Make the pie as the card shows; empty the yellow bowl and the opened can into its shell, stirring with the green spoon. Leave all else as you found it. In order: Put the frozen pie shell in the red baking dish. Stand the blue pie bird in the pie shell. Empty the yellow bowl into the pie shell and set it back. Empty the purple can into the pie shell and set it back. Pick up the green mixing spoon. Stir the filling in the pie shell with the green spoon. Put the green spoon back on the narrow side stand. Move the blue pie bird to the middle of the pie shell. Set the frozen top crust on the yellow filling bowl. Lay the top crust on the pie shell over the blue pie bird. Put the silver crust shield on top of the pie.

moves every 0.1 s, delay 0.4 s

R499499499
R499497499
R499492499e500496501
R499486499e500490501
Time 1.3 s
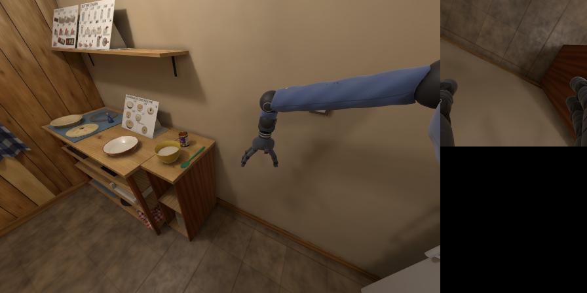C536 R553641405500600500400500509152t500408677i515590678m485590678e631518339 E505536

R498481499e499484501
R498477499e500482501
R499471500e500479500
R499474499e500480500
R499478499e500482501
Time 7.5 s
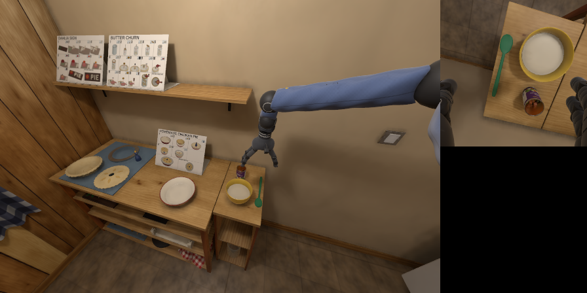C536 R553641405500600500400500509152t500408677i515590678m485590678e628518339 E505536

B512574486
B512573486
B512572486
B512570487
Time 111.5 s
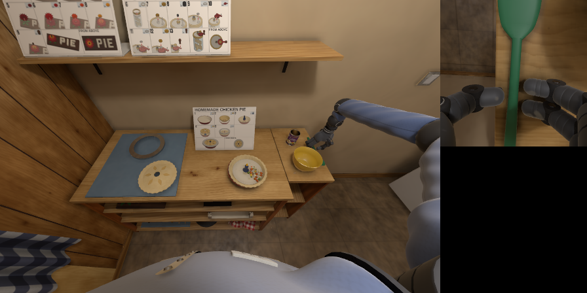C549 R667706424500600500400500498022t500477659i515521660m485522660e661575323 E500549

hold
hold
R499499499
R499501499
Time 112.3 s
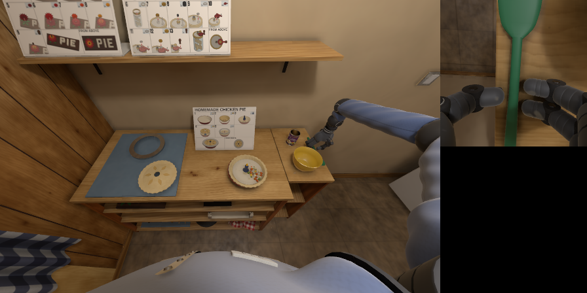C549 R668707424500600500400500498022t500477659i515521660m485522660e661576324 E500549

hold
R499498499
hold
hold
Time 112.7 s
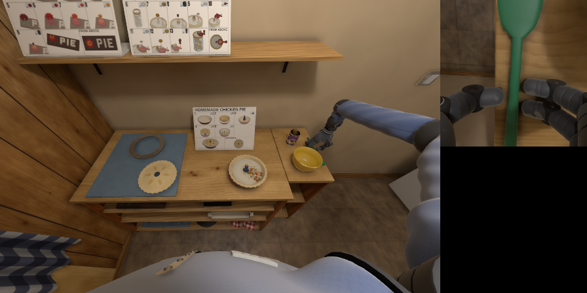C549 R668707424500600500400500498022t500477659i515521660m485521660e661576324 E500549

hold
hold
hold
hold
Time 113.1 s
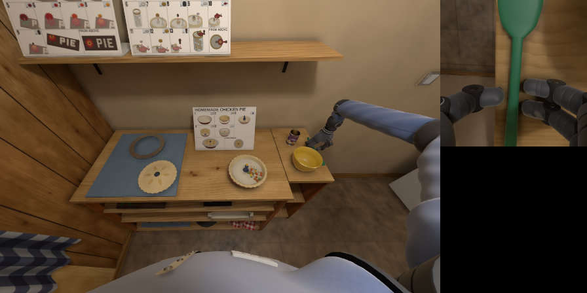C549 R668707424500600500400500498022t500477659i515521660m485522660e661576324 E500549

R499499499t500505500i500495500m500495500
hold
R499500498t500505500i500495500m500495500
Rt500503500i500495500m500495500
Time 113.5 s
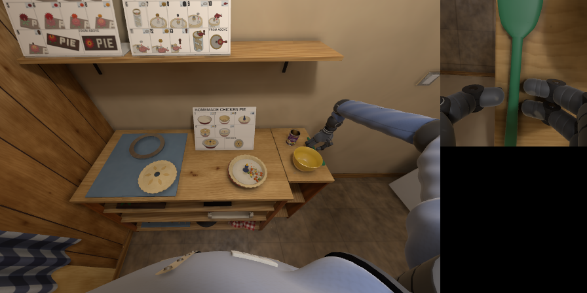C549 R668707424500600500400500498022t500477659i515521660m485522660e661576324 E500549

Rt500503500i500495500m500495500
Rt500499500m500495500
R499499499t500501499i500499499m500499499
Rt500507496i500495497m500495497
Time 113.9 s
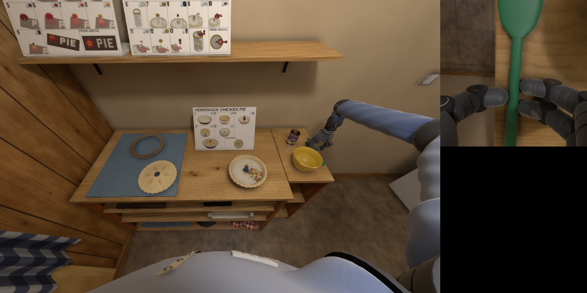C549 R668708424500600500400500498012t500482658i515516660m485516660e661576324 E500549

Rt500513493i500491495m500492495
R499499498t500514492i500490495m500490495
R499499498t500514493i500488495m500488495
hold
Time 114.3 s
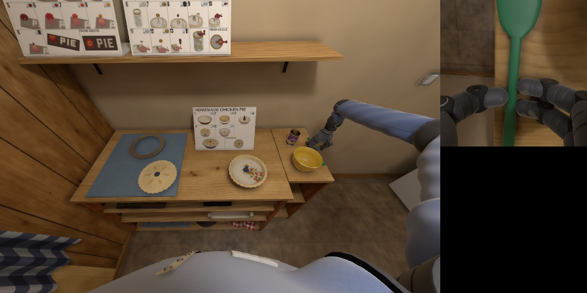C549 R668708424500600500400500498009t500482658i515514659m485514659e661576324 E500549

hold
Rm500488494
hold
hold
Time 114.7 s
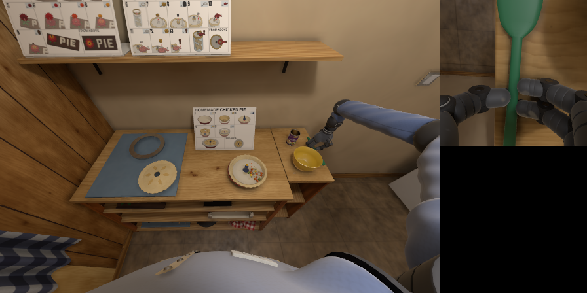C549 R668708424500600500400500498006t500484657i515513659m485513659e661576324 E500549

hold
hold
R499495499
R499490499
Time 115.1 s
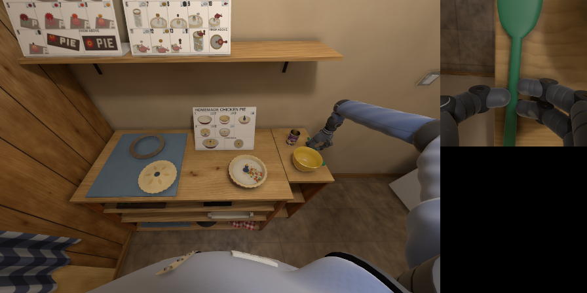C549 R668708424500600500400500498006t500484658i515513659m485513659e661576324 E500549

R499481499
R498471498
R498459497
R497450496
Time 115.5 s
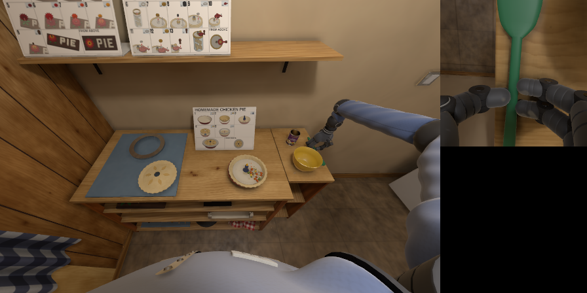C549 R668706424500600500400500498006t500484658i515513660m485513659e661575323 E500549

R492445491
R488443484
R483443477e516476481
R480445473e515477481
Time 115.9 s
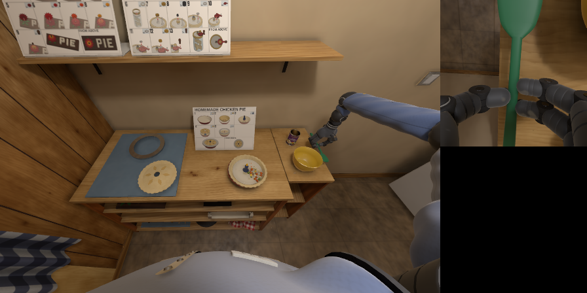C549 R667691424500600501400500498006t500484658i515513660m485513659e666568319 E500549

R477445471e514480480
R477447471e512481481
R480454474
R483459478
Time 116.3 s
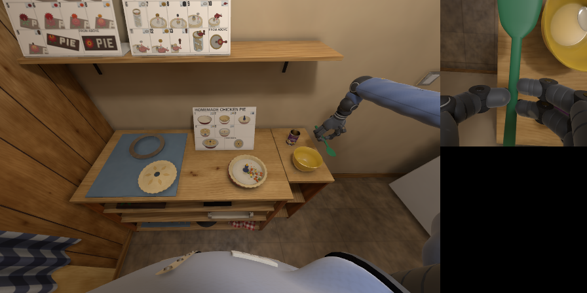C549 R661668415501600502400501498006t500484658i515513660m485513659e674558309 E500549

R484464479498499501500e503466492
R479461477499498503500e506465485
R471459473501496505500e508470479
R462468472504491510500e512485471
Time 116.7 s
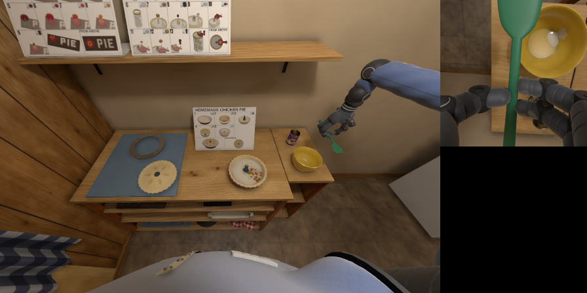C549 R653649405501600502400501498006t500484658i515513660m485513659e680549300 E500549

R455483473506487514500e514501467
R450493475508484518500e516512462
R448498477511482520500i500488493e515518459
R447500477513482520500e515521456
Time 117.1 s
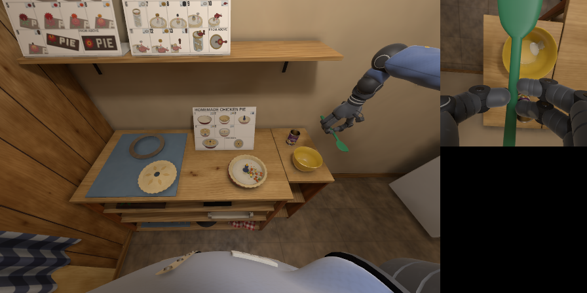C549 R642634395494600505401494491006t500484658i515513660m485513659e684537290 E500549

R445500477514483520500e514519456
R445500476516483520500e512517455
R445500477518484520500
R446500476519485519500
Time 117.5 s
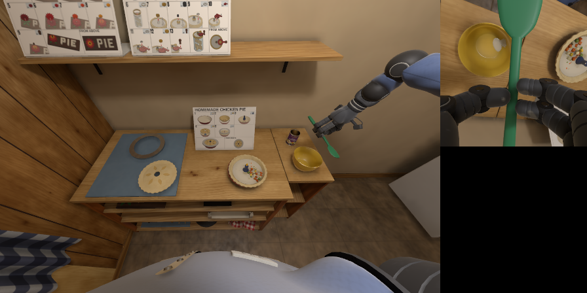C549 R620633385468594514410474465006t500484658i515513660m485513659e690543274 E500549

R446501476519486518500
R446501477521487518500
R446502477522488518500
R445502476523489518500
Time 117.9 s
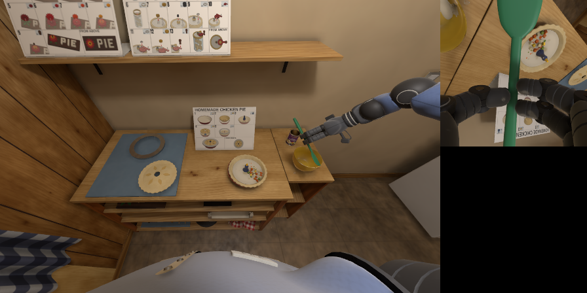C549 R597633376441577523429465439006t500484658i515513659m485513659e694550258 E500549

R446501476524491517500t500515492i500487493m500487494
R445502477525492517500
R445503478524494516500
R445505483522495514500e494514535
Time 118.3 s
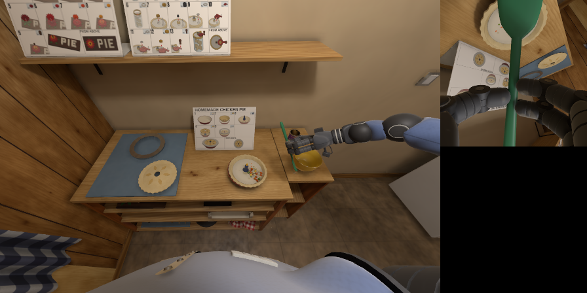C549 R573633367421553530450472418005t500485658i515512659m485513659e695554250 E500549

R445507492519497512500e490517550
R445511505513498508500e485520562
R447516515506500505500e480523565
R454518519503500502500e479521558
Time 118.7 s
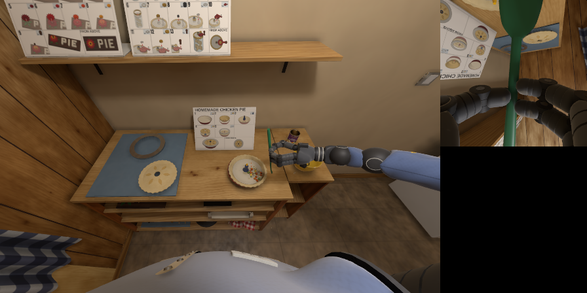C549 R550634359409524534463492407005t500485659i515512660m485512660e694559258 E500549

R464521516e480520546
R477523509e485517531
R489523503
R497524500500501500500
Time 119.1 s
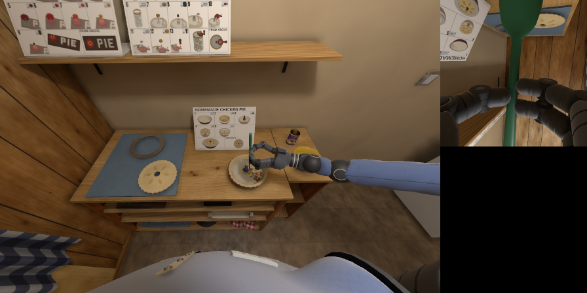C549 R529639363407513534466500406005t500485659i515512660m485512660e687567284 E500549

R499524500
R498524499
R498521499
R499516499
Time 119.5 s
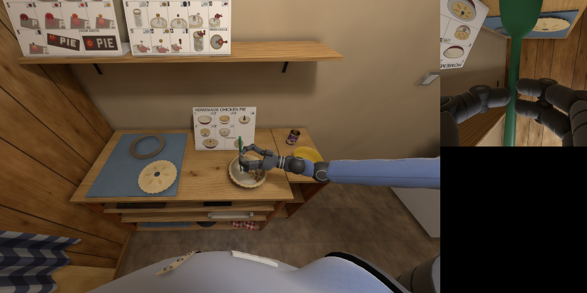C549 R524649366407512535465501406005t500485659i515512660m485512660e682573293 E500549

R499509499e497503504
R499504499
R499500499
hold
